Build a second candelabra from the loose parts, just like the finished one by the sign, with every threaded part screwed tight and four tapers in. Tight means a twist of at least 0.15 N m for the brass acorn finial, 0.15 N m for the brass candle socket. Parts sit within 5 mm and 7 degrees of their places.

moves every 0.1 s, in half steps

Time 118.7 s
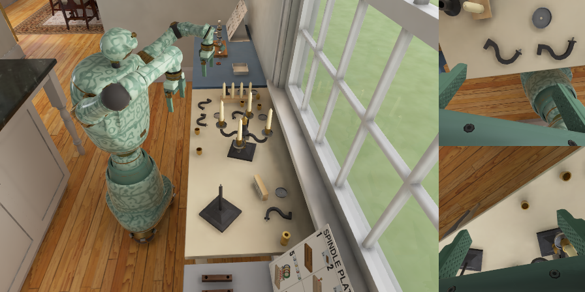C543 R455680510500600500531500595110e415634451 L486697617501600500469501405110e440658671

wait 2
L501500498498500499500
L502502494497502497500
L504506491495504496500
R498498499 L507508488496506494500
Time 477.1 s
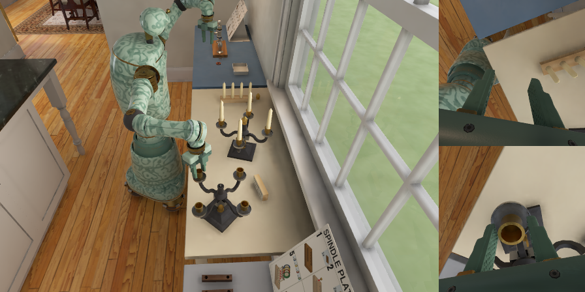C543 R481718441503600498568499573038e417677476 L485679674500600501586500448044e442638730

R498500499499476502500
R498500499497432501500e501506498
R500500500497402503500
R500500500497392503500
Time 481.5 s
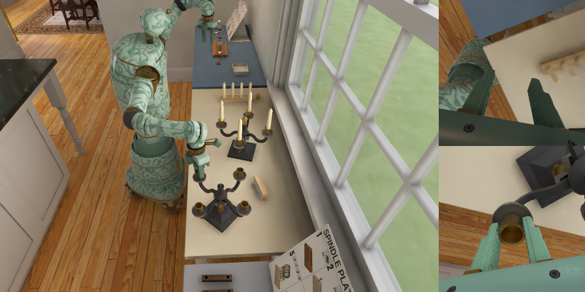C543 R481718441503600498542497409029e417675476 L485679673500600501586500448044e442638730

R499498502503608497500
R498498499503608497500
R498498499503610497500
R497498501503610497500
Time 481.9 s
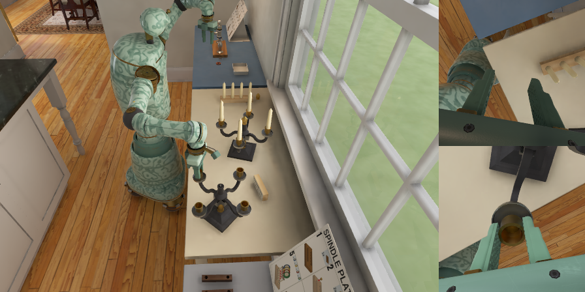C543 R481718441503600498464500407029e417675476 L485679673500600501586500448044e442638730

R499496502503610497500
R499496502503610499500e501508498
R499496502503608499500
R497496501503608497500
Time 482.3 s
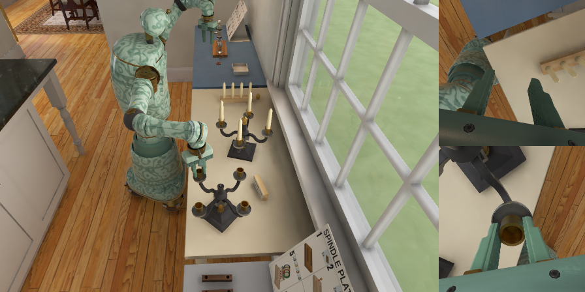C543 R481718441502600498408502462029e417676476 L485679673500600501586500448044e442638730

R497498501501610496500
R497496501501610496500
R497496501503610497500
R499496502503610497500
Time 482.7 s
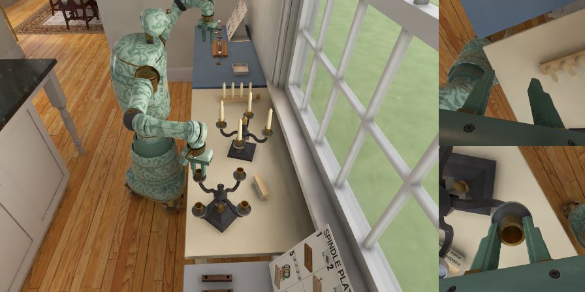C543 R481719441503600498409503541029e417676476 L485679673500600501586500448044e442638730

R499496502503608497500
R500496500503608497500e501508498
R498496499503610497500
R498496499501610496500
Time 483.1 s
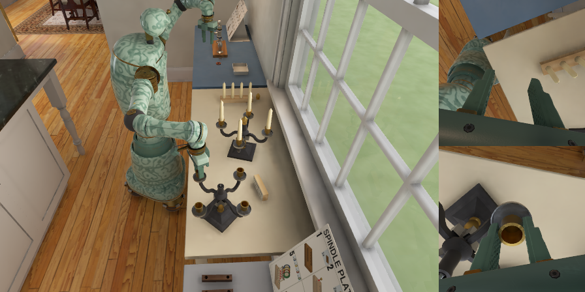C543 R481719441502600499466502594029e418677476 L485679673500600501586500448044e442639730

R498496499501610496500
R498496499501608496500
R499496502501610496500
R499496502501610496500
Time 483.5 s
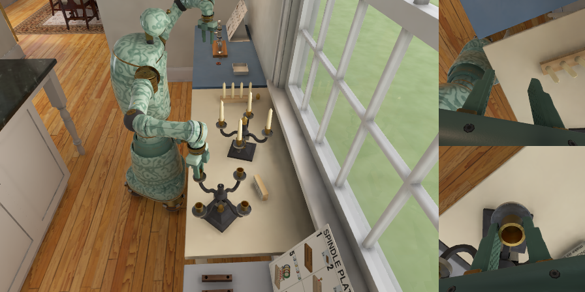C543 R481718441502600498545501589029e418677476 L485679673500600501586500448044e442638730

R500496500501586496500
R498496499501542498500
hold
hold
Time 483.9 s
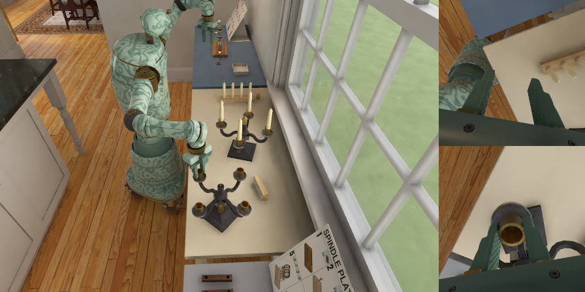C543 R481718441502600498568500573029e418677476 L485679673500600501586500448044e442638730

R499498502500500500510
hold
hold
hold
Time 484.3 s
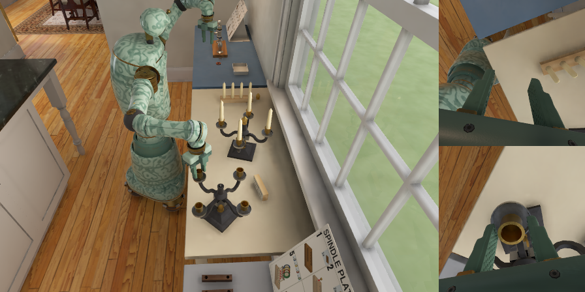C543 R481718441502600498568500573039e418677476 L485679674500600501586500448044e442638730

R498498499500492500500
R498498499498452499500
R498500499497412501500
R499500502497392503500
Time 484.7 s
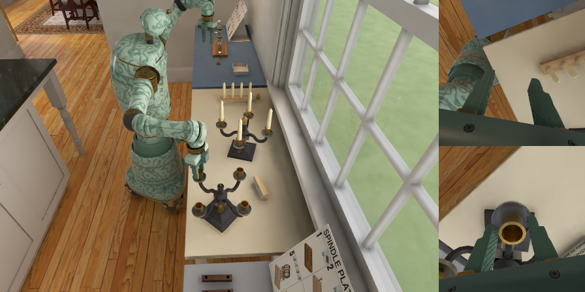C543 R481718441503600498532501595039e417676476 L485679673500600501586500448044e442639730

R500500500497388503500
R500498500497386503500
R500498500497386503500
R499500502497386503500
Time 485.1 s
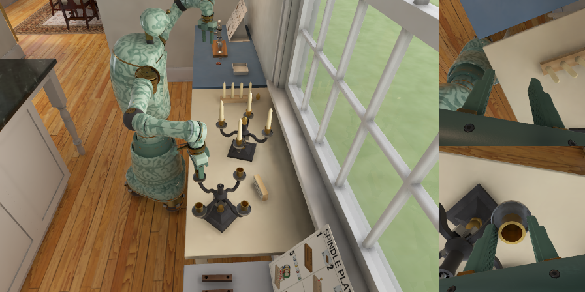C543 R481718441503600498450503587039e417676476 L485679673500600501586500448044e442638730

R499500502497388503500
R498498499495388502500
R498500499495386502500e499504497
R498500499497386503500
